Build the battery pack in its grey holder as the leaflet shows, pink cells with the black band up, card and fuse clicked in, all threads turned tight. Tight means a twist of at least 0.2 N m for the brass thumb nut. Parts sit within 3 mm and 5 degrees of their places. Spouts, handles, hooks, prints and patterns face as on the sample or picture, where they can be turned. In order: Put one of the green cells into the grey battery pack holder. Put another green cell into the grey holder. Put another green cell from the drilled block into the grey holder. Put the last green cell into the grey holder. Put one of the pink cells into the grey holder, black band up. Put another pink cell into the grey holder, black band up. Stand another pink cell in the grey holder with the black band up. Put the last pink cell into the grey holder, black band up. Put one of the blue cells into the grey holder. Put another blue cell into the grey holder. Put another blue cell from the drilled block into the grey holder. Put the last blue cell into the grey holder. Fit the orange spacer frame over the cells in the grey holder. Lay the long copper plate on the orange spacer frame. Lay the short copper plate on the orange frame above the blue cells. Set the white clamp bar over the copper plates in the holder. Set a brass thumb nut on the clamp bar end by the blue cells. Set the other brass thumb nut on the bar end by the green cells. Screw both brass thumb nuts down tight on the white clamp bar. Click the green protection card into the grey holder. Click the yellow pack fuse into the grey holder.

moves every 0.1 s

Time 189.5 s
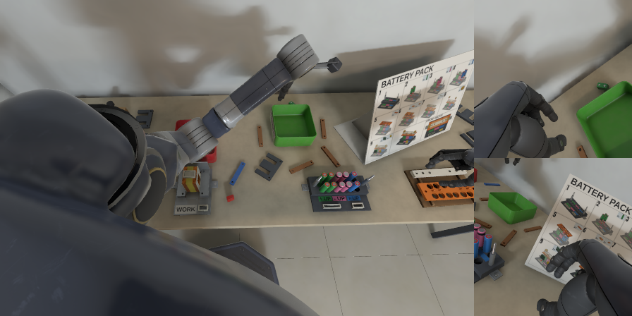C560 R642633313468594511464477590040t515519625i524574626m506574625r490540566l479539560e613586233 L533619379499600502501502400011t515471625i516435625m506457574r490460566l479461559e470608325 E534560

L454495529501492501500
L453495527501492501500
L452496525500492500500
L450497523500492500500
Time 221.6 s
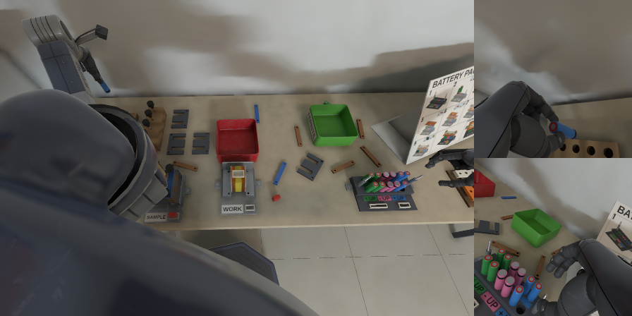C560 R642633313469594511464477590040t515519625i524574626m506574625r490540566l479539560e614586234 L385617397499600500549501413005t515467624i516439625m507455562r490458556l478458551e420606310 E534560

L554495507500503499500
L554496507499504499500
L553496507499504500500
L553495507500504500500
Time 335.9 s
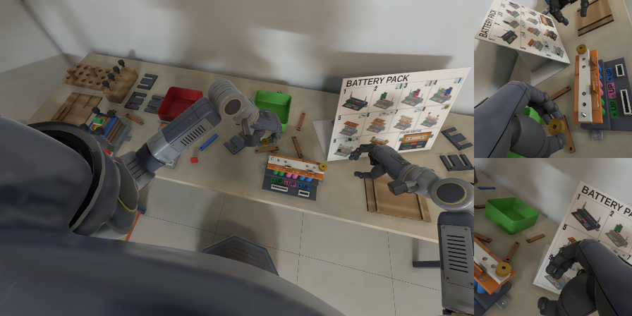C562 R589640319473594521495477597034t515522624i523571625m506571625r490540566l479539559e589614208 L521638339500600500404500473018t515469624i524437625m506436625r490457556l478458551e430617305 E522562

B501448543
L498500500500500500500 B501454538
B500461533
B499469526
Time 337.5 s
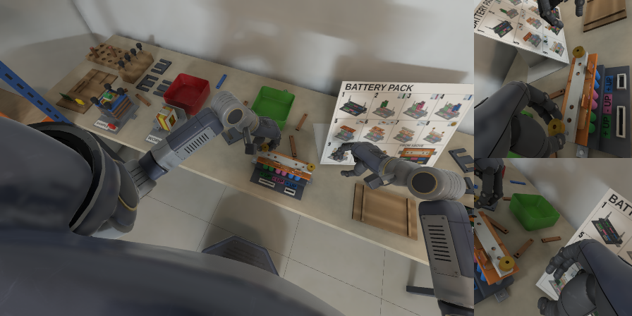C562 R577642320483598511482486597034t515522624i523571625m506571625r490540566l479539559e596613213 L522647338500600500404500473018t515469624i524437625m506436625r490457556l478458551e433619297 E522562

R459503504494490489500 L499503499
R461504504494491489500
R466504503495492490500e508495530 Lt502489497
R475505502497494493500e505496522
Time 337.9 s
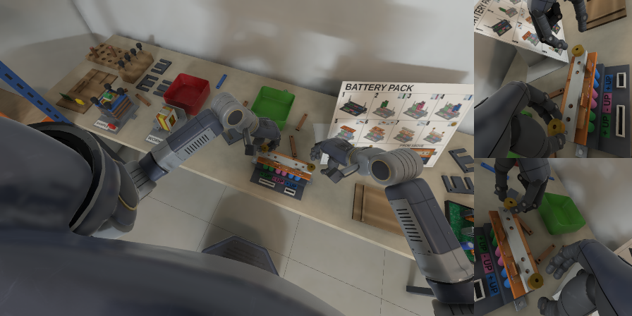C562 R562644322498600501468498595034t515522624i523571625m506571625r490540566l479539559e600612226 L522647338500600500404500473018t515469624i524437625m506436625r490457556l478458551e433620296 E522562

R484505501499496496500
R493504499
hold
R500499499500500500500
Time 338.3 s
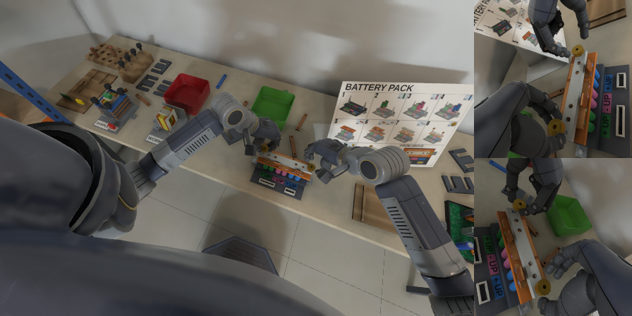C562 R559645322500600500466500594034t515522624i523571625m506571625r490540566l479539559e600612229 L522647338500600500404500473018t515469624i524437625m506436625r490457556l478458551e433620296 E522562

hold
hold
R500500499
L498500499
L497502500499501499500
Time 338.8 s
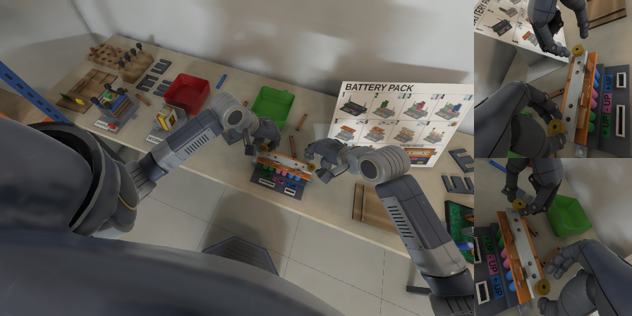C562 R559645322500600500466500594034t515522624i523571625m506571625r490540566l479539559e600612229 L522647338500600500404500473018t515469624i524437625m506436625r490457556l478458551e433620296 E522562

L498503500
L498503500
L499503499
L499504499
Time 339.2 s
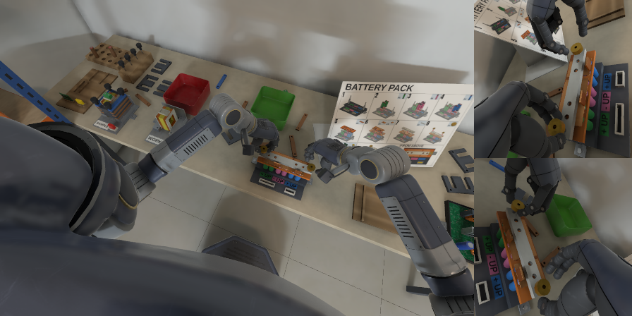C562 R559645322500600500466500594034t515522624i523571625m506571625r490540566l479539559e600612229 L521649339501600499403501474018t515469624i524437625m506436625r490457556l478458551e432620295 E522562

L499505499
L499504499
L499502500
L499501500
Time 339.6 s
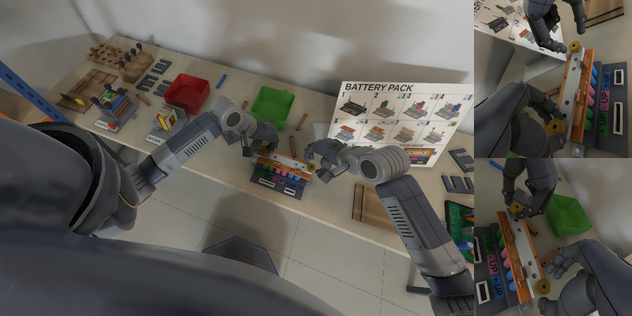C562 R559645322500600500466500594034t515522624i523571625m506571625r490540566l479539559e600612229 L521650339501600499403501474018t516469624i524437625m506436625r490457556l478458551e432621294 E522562

hold
hold
R498505500 L500500500500499500500t500485496i498509497m500507498
R497510501499500500500t500504500i500496500m500496500 L500500501501499501500t501483495
R498511501t500505500m500495500 L500500501i498509497
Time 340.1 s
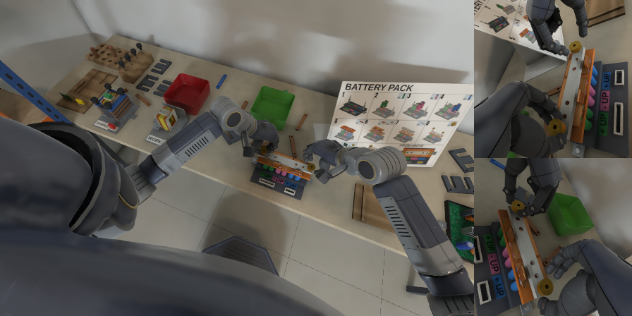C562 R559647323500600499466501594033t515523624i523571625m506571625r490540566l479539559e599612229 L521650339500600499404500473017t516469624i524438625m506437625r490457556l478458551e433621295 E522562

R499509500i500496500m500495500
Rt500504500i500495500m500495500
R500501499t500504500m500495500
Ri500495500m500495500
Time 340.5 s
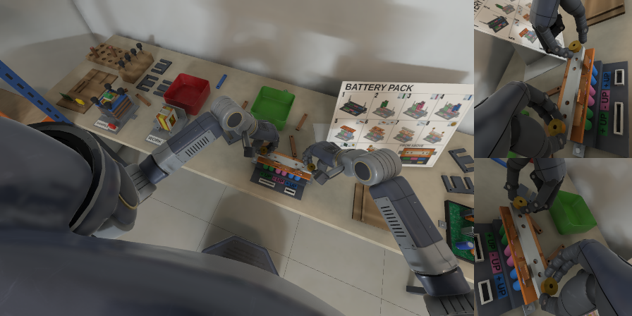C562 R559650323500600499466501594023t515528624i523566625m506565625r490540566l479539559e599613229 L521650339500600500404500474017t516469624i523438625m506437625r490457556l478458551e433620295 E522562

Rt500499500i500495500m500500499
Ri500495500
R499500500500501500500t500501500i500499500m500499500 L500500501500501500500
R500500500500510500500t500508498i500498499m500495499 L500500501500510500500
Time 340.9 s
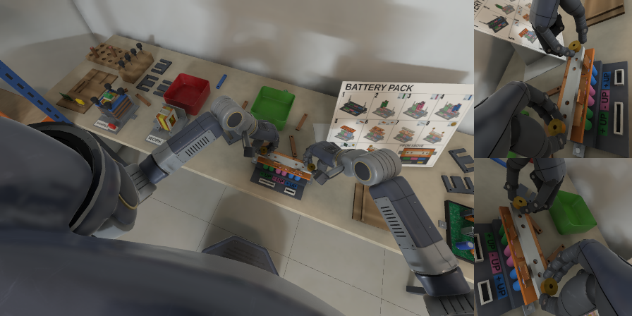C562 R559650323500600499466501594021t515527624i524561626m506564625r490540566l479539559e598613229 L521650339500600499403500474017t516470624i523438625m506437625r490457556l478458551e433620295 E522562

R500500499500521500500t501513497i499496498m500493498r500500497l500500497 L499500501501521500500
R499500499500530500500t501511497l501500497 L499500501501530500500t499483494
R499500499500535499500t501511497i499495498m499493497r500500497 L500500500500535500500
R500499500500537499500t501512497i499494498m499492497r500500497l501501497e467517507 L500500501500537500500
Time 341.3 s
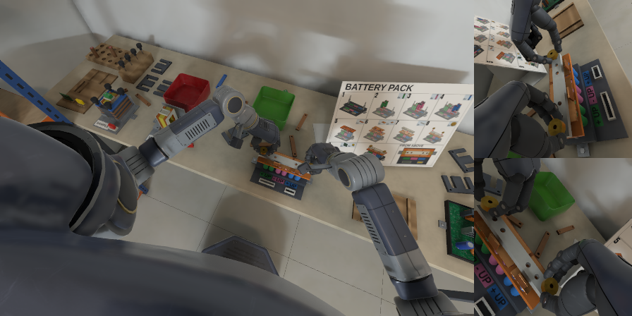C562 R559650323500600499500501600018t515530624i523561625m507564625r490540563l479539557e586621228 L521650339500600500400500508017t517469624i523438625m506437625r490457556l478458551e432614306 E522562

R500499499500538500500t501513496i499493498 L500500501500538499500
R500500499500538500500t502515496m500491497r500500497e479508519 L500500500500538499500
R500500499500536499500t501512497i499494499m500493498l500500499 L500500500500537500500t498487497i499507498m500505498
R500499499500532499500t500504499i500498499m500497499r500500501l500499500 L500499500500533500500t500496499i500502499m500502499
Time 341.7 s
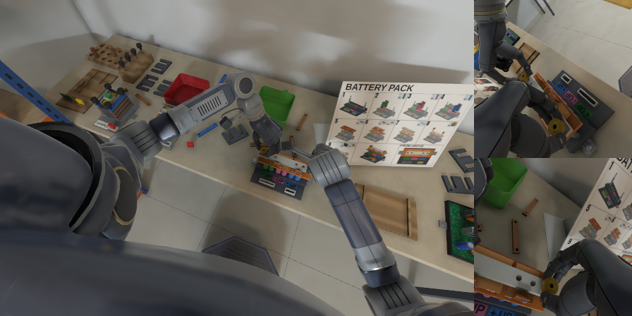C562 R559650323500600500559500580017t515530624i524561625m506564625r490540560l479540554e577625235 L521650339500600500424500565017t516469624i523437625m506436625r490457556l478458551e439605319 E522562

R500499499500524500500t500499500i500501500m500501500l500500501 L501499500500525500500t500501500i500499500m500499500e518484518
R500500498500502500500t500497500i500502500m500502500 L500500500500502500500t500502500i500498500m500498500
R500500498500478500500t500496500i500503500m500503500e504501482 L500500499500479500500t499503500i500497500m500497500
R499499498500463500500t500496500i500504500m500504500 L499500498501464500500t499504500i499497500m500496500
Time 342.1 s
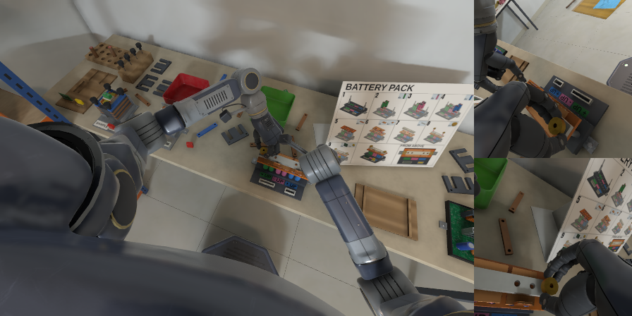C562 R559650322500600499563501578022t515527624i524563625m506566626r490540561l479540555e576625235 L521650338500600499428500569022t516471624i524434625m506434625r490457556l478458551e440604320 E522562

R499499499500456500500e516496474 L500499498501456500500t500504500i499497500e475522468
R500499499500453500500t500499500i500503500r500500501l500500501 L500499499500453500500
R501499499500452501500i500503500r500500502l500500502e542480490 L500500499500453500500i500499500r500501502l500501501
R500500499500453501500l500499503 L501500499500453500500t499501500r501503503l500500503
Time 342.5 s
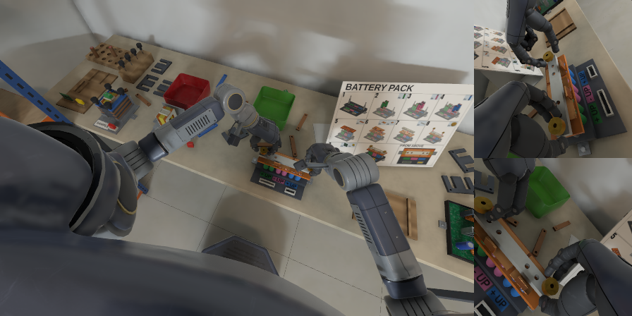C562 R559650323500600499499501600028t515525624i524567625m506569626r491540562l479540556e588620227 L521651339500600500400500507029t516475624i523431625m506431625r490457556l478458551e431614305 E522562

R501500499500453501500i500502500r500500502 L501499499500453500500r500501505l500501503
R501499499500453501500r500500502l500500502 L500499499500453500500r500501503l501502506
R500498500501453501500t500499500l500500502 L500500499500453500500i501499500r500499505
R499499500501453501500r500500502 L499500499500453501500r500501505l500500503
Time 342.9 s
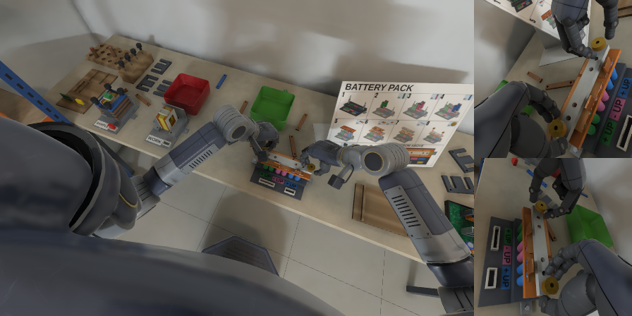C562 R559650322501600499434501575029t515525624i524569625m506569626r491540565l478539559e605607233 L521650339501600500420500440029t515475624i523431625m506431625r490459561l478461557e437625286 E522562

R499499501500453501500 L498501499500453501500r500501505l500500502
R499499501500452501500 L498501499500453501500e519502506
R499498500500453501500t500504500i500496500m500495500 L499501499500454501500t500496500i500504500m500504500l501501502
R499498500500459501500m500494500 L499500501500459501500t500495500i500505500m500505500
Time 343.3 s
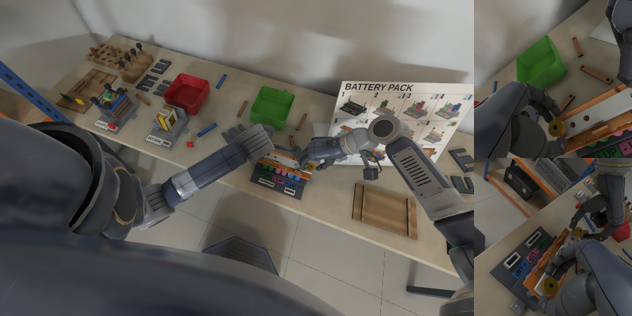C562 R559650323500600499402501521030t515524624i524569625m506569626r491540566l478539560e608598250 L521650339501600499470500405030t515476624i524431625m506431625r490460566l478461559e446626286 E522562

R498499500500468501500t500504500i500496500 L499500500500467501500i500505500m500505500
R499499499501482500500t500504500i500495500m500494499 L499499499501481500500t499500500i500505500m500505500
R499499499501496500500t500499500m500494500 L499499499501496500500t500501500i500505500m500505500
R499500498500511499500i500495500m500497500e504501492 L499500499500511500500i500505500m500505500
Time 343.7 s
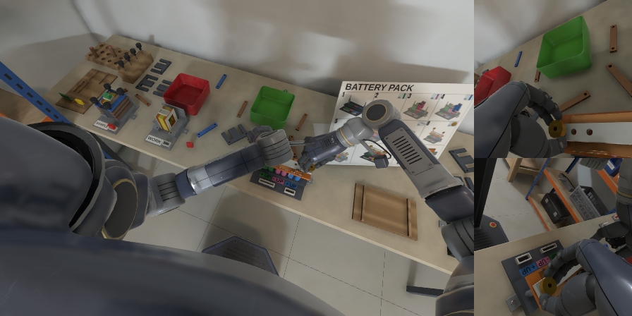C562 R559650322499600500401499483021t515527625i524563625m506562626r491540566l478539560e606595258 L521650339501600501509501400022t515474625i524438626m506438626r490460566l479461560e451625291 E522562

R499500499500523499500t500501500i500499500m500499500 L499501499499523500500i500506500m500500499e485503488
R500500499500533500500t501510498i499498499m500497498r500500499l500500499 L499500498499533500500i500506500
R500500499500539500500t501515496i499495498m500493496r500500497l501500497 L500500498500539500500t500491499i499503499m500503499r500500499l500500499
R500500499500541500500t502519494i498492497m499491495e501515464 L500500498501542500500t501485496i498507497m500507498r500500497l500500497e483502484
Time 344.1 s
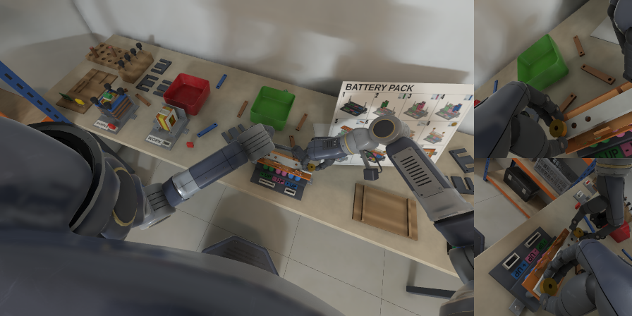C562 R559650322500600499404500529018t515528624i524561625m506562626r491540565l479539559e608600245 L521650339500600499464500407020t515474625i525440627m506438625r490460566l479461560e444627283 E522562

R499499499500541500500t502517495m499490496r500500497 L500500498500542500500t502480495i497509496m500510497l501500497
R499499499500541499500r500500497l501500497 L499500499500542500500t502482495i498511496r500500497
R499499499500542499500 L499500499500542499500t501485496r500500497l501499497
R499499499500542500500r499500497 L499500498500541499500t500487497i499510497m500506498
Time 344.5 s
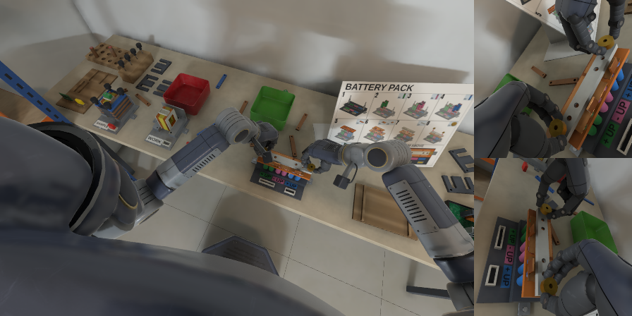C562 R559650323500600499433501575017t514529624i523561625m506561625r491540562l479539556e605607232 L521650339500600500420500440017t516472625i524439626m506441625r490460563l479461557e436624288 E522562

R499499499500541500500r499500497l500500498 L499500498500541500500t500485496m500507498r500500497e481477540
R499499499500541500500 L499500498500542500500t501483495i498511496m499508497r500500497l500500498
R499499499500542499500 L498500498500542500500t501482495m499509496l500500498
R499499498500542499500r500501498l500501498 L498500499500542500500r500499497l500500498
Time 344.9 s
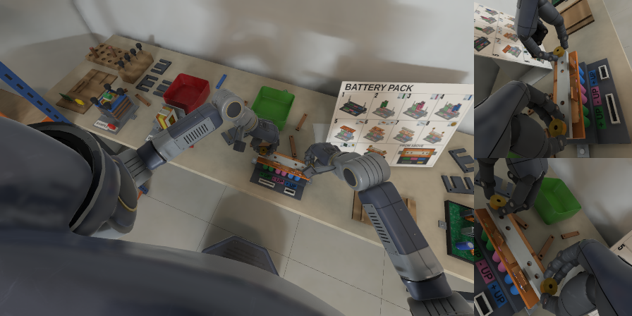C562 R559650323499600500490500599017t514529624i523561625m506561626r490540559l479539553e590618227 L521651339500600500400500499017t515472624i525439626m506441625r490460560l479460554e430614304 E522562

R499499498499542499500 L498500499499542500500l500499498
R499499498499542499500e471512521 L498500499499542500500
R499500498499541499500t502512497i499494498m500493497 L498499499500541500500t501487496i498509497m500507497
R498499498500536499500t501504499i500498499m500498499 L498499499501536501500t500496499i499503499m500502499l500500501
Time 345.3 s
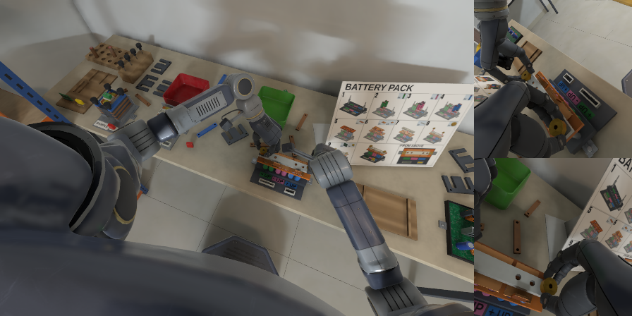C562 R559650323499600500557500582017t514529624i523561625m506561626r490540557l479540552e577625234 L521651338501600500423501564017t515471624i524438626m506440625r490459557l478459551e438604319 E522562

R498499498500529499500t500499500i500501500m500501500r500500501l500500501 L498500500500529501500t500501500i500499500m500499500r500500501l500501501
R498499498499517500500t500498500i500502500m500502500 L498499500500517500500t500502500i500498500m500498500
Rt500496500i500503500m500503500 Lt500504500i500498500m500497500
Rt500495500i500504500m500503499 L498500499500501501500t500505500i500497500m500497500
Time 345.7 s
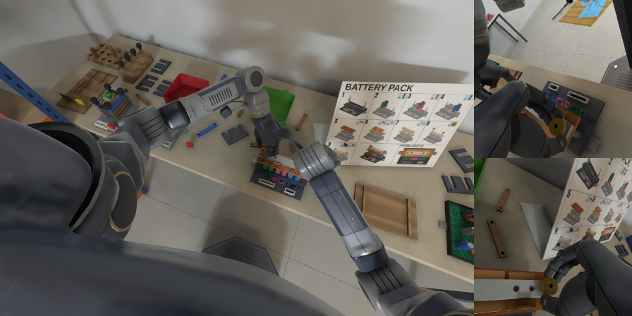C562 R559650322499600500578501563023t514527624i524564625m506565626r490540558l478540553e575624241 L521650339501600500443501582022t516473624i525435626m506437626r490459558l478460552e443601324 E522562

Rt501497500i500505500m500506499r500500503l500500502 Li500494499m500492500r500500502l500500502
R500500499r500500504l500500503 Lt500501500i499494498m500492499l500500503
Rr500499504l500499503 Li499497499m501494499r500501506
Rm501500500r500499503l500500502 Li499500500m501499500
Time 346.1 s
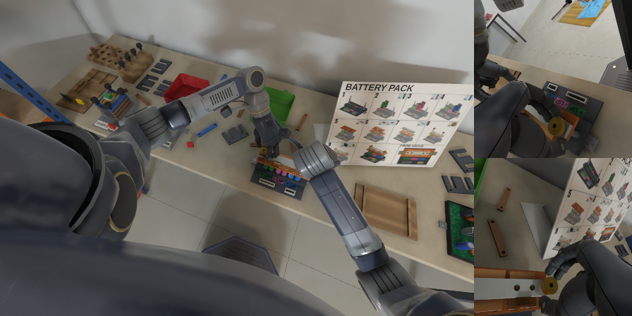C562 R559650323500600499577501563031t515524624i524569625m506571625r490540562l478540555e576624241 L521651339500600500443501582032t515476624i524429625m506429625r490460561l478460555e444600324 E522562

Rr500500502l500500502 L501499498l500500502
R501500499r500500502 Lr500500502
Rr500500502l501500502 L500500498i500501500m500501500
Rr500500502 Lr500500502l501500502
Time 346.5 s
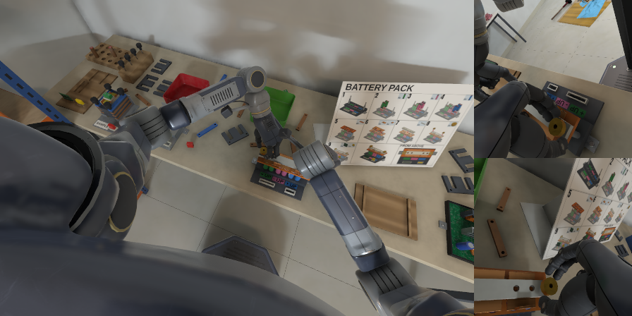C562 R559650323500600499577501563030t515524624i524569625m507570625r490540564l478540557e576624241 L521651339500600500443500582031t516476624i523430625m507430625r490460565l478460557e444600324 E522562

Ll501501503
Rr500501501l500500501
R500500498500493500500e504500495 L500499499500493500500
R500500498500480500500l500499501 L500499499500480500500e484508490
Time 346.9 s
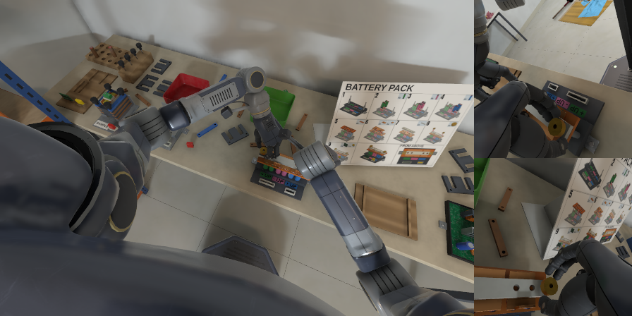C562 R559650323500600499576501564030t515524624i524569625m507570625r490540565l479540559e576624240 L521651338500600500442500582030t516476624i523431625m507430625r490460566l479461560e443601323 E522562

R500499498500468500500 L500499498500468500500
R499499499501459500500e511499471 L499500498500459500500
R499499499501454500500 L499500499500454500500
R501499499500453500500e538483486 L500499499500453500500
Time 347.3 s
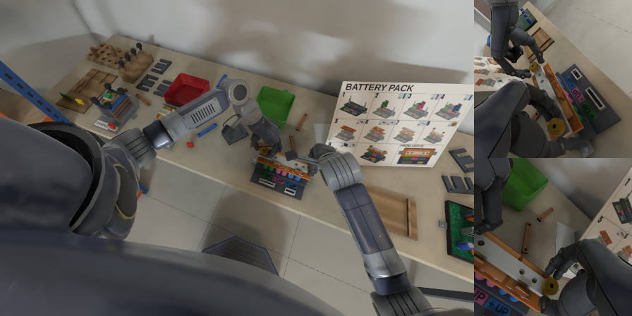C562 R559650323500600499526500597030t515524624i524569625m507570625r490540566l478539559e582623228 L521651339500600500406500534030t516476624i523431625m507430625r490460566l479461560e433610312 E522562

R501500499500453501500 L501499499500453500500
R501501499500453501500 L501500499500453500500
R501500499500453501500 L500500499500453501500
R500499499500452501500 L500499499500453501500
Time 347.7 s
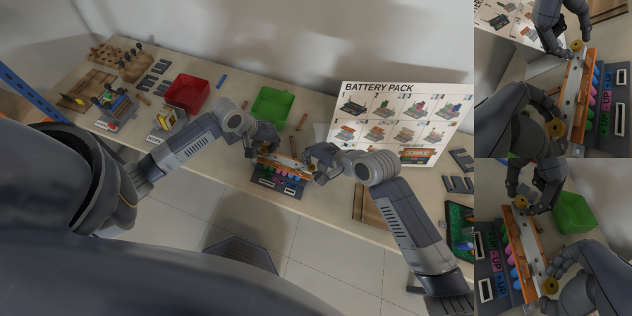C562 R559651322501600499464501593030t515524624i524569625m507570625r490540566l478539559e601611229 L521651339501600500404500472030t516476624i523431625m507430625r490460566l479461560e432621293 E522562

R500498500500453501500 L499499499500453500500
R500498501500453501500 L499500499500453501500
R499498500500452500500 L499501499500453501500e522505497
R499499500500452501500 L498502499500453501500
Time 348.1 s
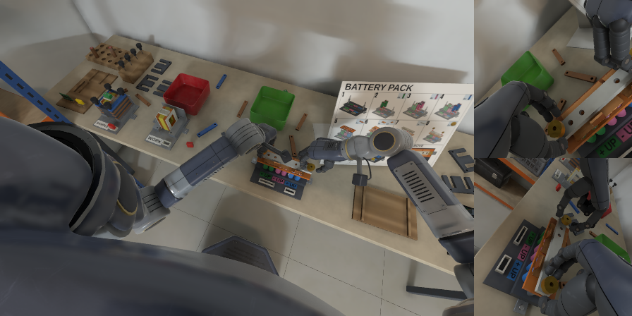C562 R559650323501600499408501539030t515524624i524569625m507570625r490540566l478539559e609599244 L522650339501600500454500411030t516476624i523431625m507430625r490460566l479461560e442627283 E522562

R499499500500456501500t500504500i500496500m500495500 L498501500500456501500t499495500i500505500m500505500
R498498500501463501500 L499500500500463501500
R498498500501474500500i500496500m500495500 L500499499500474501500t500495500i500505500m500505500
R499499499500488500500t500503500i500496500m500495500 L500499499500488500500t501500500i500505500m500505500
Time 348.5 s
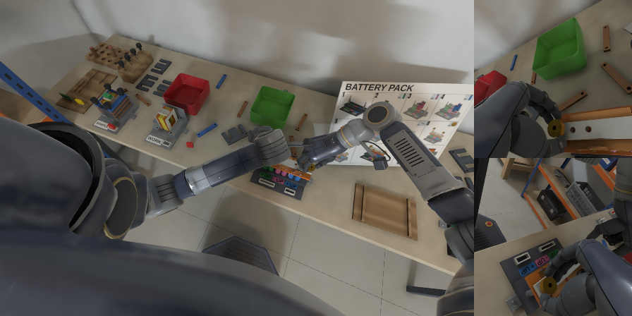C562 R559650322500600500401500488024t515527624i524566625m507565625r490540566l478539559e606594258 L521651338501600500503500400024t514473625i523435625m507435625r490460566l479461560e451625291 E522562

R500499498500504500500t500500501i500496500m500495500 L499500499500504500500t501501500i500505500m500505500
R499500499500518499500t500498500i500496500m500499500e505505484 L498500499500518500500i500505500m500505500e487502492
R499500499500529499500t500501500i499500500m500498499 L499500498500529500500i500506500m500500499
R500500499500536500500t501511497i499496498m499494497r500500499l500500499 L499500498500536500500t500489497i499504498m499504498r500499499l500500499
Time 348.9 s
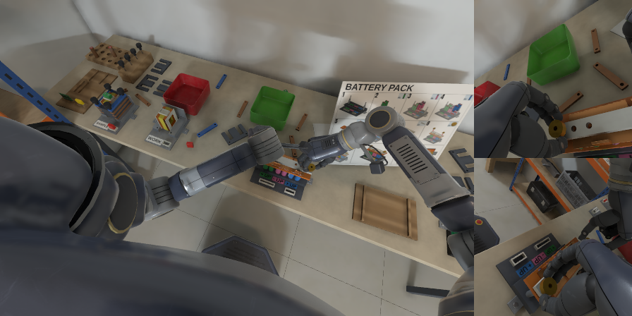C562 R559650322500600499400500507021t515526624i524562625m507563626r490540566l478539559e608596252 L521650339500600500485500401021t515475625i524439626m507439626r490460566l479461560e447626288 E522562

R501500499500540500500t502519495i498493497m499491496r500500497l501500497e503514463 L500500497500540500500t501479494i498509496m499508496r500500497l500500497
R500500499500541500500t502515496m499493497 L501500497500542500500t502473491i497513494m499512495l501500497e482499492
R499499499500542499500t503516496i499491498m500492497r500500497l501501497 L500500498500542500500i498515495r500500497
R499499499500542499500r500500497l501501497 L500500499500542499500r500500497l501499497
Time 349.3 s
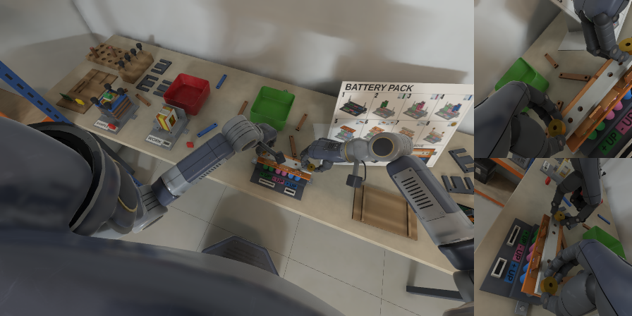C562 R559651323500600499423501563017t514530624i523563625m506562625r490540563l479539556e608603237 L521651339500600500430499428017t514471624i523438625m506440625r491460563l479461557e439626284 E522562

R499500499500541500500t503518494i499490497m500491496 L500500499500542499500t503479493i498514496m500510496e476483533
R499500499500541500500t503520493i498489496m499490496r500500497l500500498 L499500498500542500500t503480494i498511496m500508497r500500497
R499499499500542500500t504523491i498488495m499489495r500500497l500500498 L499500498500541500500t503478492i498513495m500509496r499500497l500500498
R499499499500542499500t505523492l500500498 L499500499500541499500t503476491i498514494m500511495l500500498
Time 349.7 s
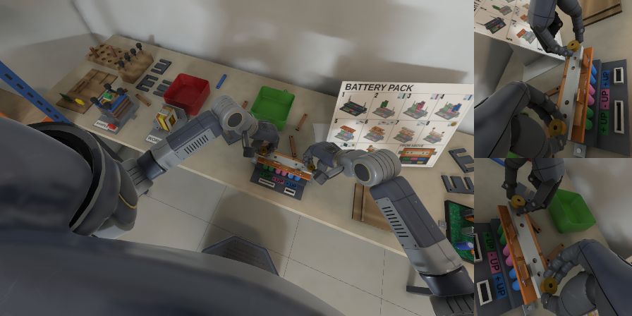C562 R559650323500600499467501594017t513530624i524562625m506561625r491540560l479540554e598613228 L521651339499600500403500476017t515471624i524438626m506440625r491460561l479460554e430617299 E522562

R499499499500542499500i498489496r500501498l500501498 L499500499499542499500r500499497l500500498
R499499499500542499500 L499500498499542500500i497514495r500499498l500499498
R499499499499542499500 L499500498500542500500m499511495
R499499499499542499500r499501499l500501499e475509524 L499500498500542500500
